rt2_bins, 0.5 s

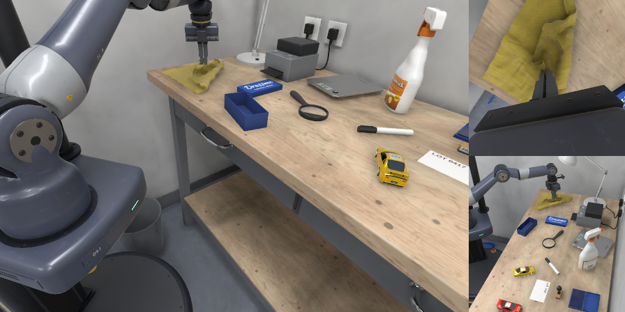R 126 670 956, 1 9 -100, 94 35 4, 2. Camera 466 -232 1224, -18 79 -59, 97 25 4

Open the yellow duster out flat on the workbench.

0 182 128 130 133 133 64 244
